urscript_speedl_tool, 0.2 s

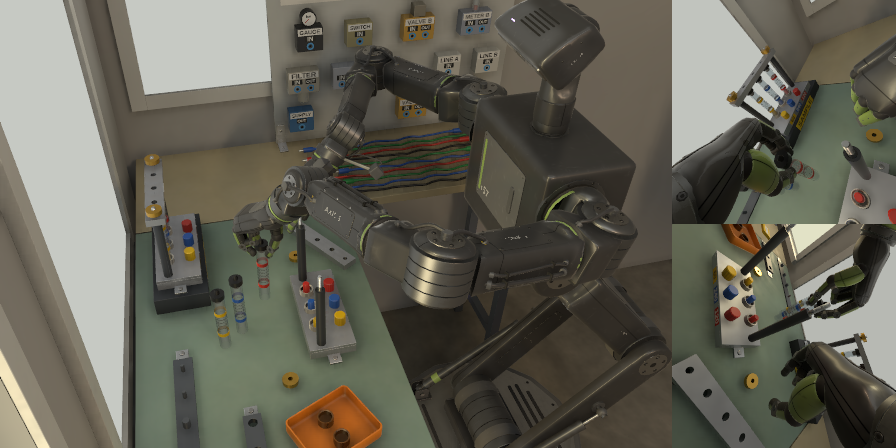R -84 862 1080, -31 94 14, -51 -4 -86, 23, tips 15 20 124, 15 73 125, 7 43 74, -10 40 66, -21 39 59. L -145 799 919, -4 100 2, 90 4 -44, 14, tips 15 -31 124, 24 -60 125, 6 -59 125, -10 -42 57, -22 -41 51. Base. Camera 959, 0 63 78, 100 0 0

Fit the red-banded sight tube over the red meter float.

speedl(in_tool([0.001, -0.001, -0.001, 0.00, 0.00, 0.00]), a=5) # right
rq_move(195) # right
set_thumb([0.000, 0.000, 0.000]) # right
set_index([0.000, 0.000, 0.000]) # right
set_middle([0.000, 0.000, 0.000]) # right
set_ring([0.000, 0.000, 0.000]) # right
set_little([0.000, 0.000, 0.000]) # right
speedl(in_tool([0.099, 0.119, -0.093, 0.00, -0.02, -0.60]), a=5) # left
rq_move(255) # left
set_thumb([0.000, 0.000, 0.000]) # left
set_index([0.000, 0.000, 0.000]) # left
set_middle([0.000, 0.000, 0.000]) # left
set_ring([0.000, 0.000, 0.000]) # left
set_little([0.000, 0.000, 0.000]) # left
set_base([0.000, 0.000, 0.00])
